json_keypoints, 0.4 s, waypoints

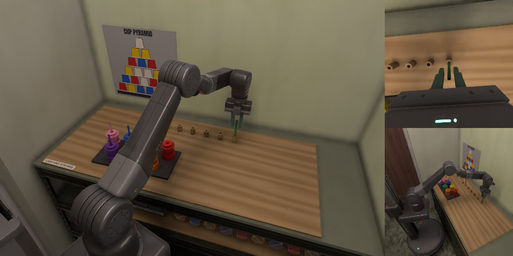R 769 -32 113, 0 0 -100, 29 -96 0, 23. Base. Camera -145 -439 826, 65 47 -60, 58 -82 -1
{"arm": {"points": [768.9, -32.4, 233.1, 762.6, -11.7, 113.2, 775.1, -52.8, 113.1]}, "base": [0.0, 0.0, 0.000]}

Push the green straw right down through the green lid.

{"arm": {"points": [769.0, -32.0, 234.4, 765.0, -19.0, 114.4, 772.8, -44.9, 114.4]}}
